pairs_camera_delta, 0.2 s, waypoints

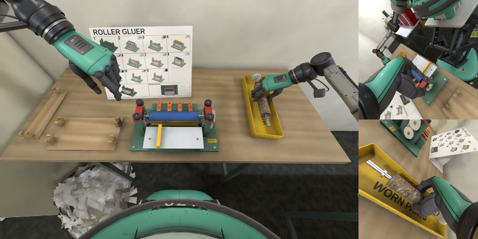R 380 -97 630, 2 43 90, -99 -10 7, 29, tips 15 25 124, 24 68 125, 6 69 125, -10 42 56, -22 42 51. L -191 -69 359, 0 55 84, -92 -33 22, 32, tips 15 -14 124, 15 -79 125, 6 -44 74, -10 -40 66, -21 -39 59. Base. Head 0 50. Camera 1298, 0 -55 -84

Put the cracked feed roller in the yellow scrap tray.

R: position x=-1 y=+8 z=+13 rotation rx=+0.2 ry=-0.1 rz=+0.0 grip=-15 thumb thumb_x=+3 thumb_y=+31 thumb_z=-11 index index_x=-2 index_y=-15 index_z=-5 middle middle_x=-1 middle_y=-15 middle_z=-6 ring ring_x=+0 ring_y=+0 ring_z=+0 little little_x=+0 little_y=+0 little_z=+0 | L: position x=-1 y=+0 z=+0 rotation rx=+0.0 ry=-0.1 rz=-0.1 grip=-1 thumb thumb_x=+0 thumb_y=+0 thumb_z=+0 index index_x=+0 index_y=+0 index_z=+0 middle middle_x=+0 middle_y=+0 middle_z=-1 ring ring_x=+0 ring_y=+0 ring_z=+0 little little_x=+0 little_y=+0 little_z=+0 | base forward=+0 left=+0 turn_left=+0.0
